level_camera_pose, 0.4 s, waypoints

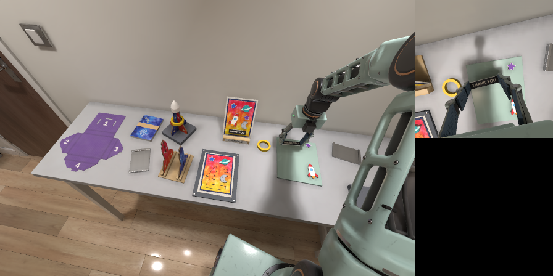R 358 637 480, 1 100 7, 99 0 -11, 75. Base. Camera 694, 0 79 61, 100 0 0
R590659370501600507599500489075 B500500500

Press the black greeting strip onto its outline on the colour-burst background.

R560649349501600506599500487065
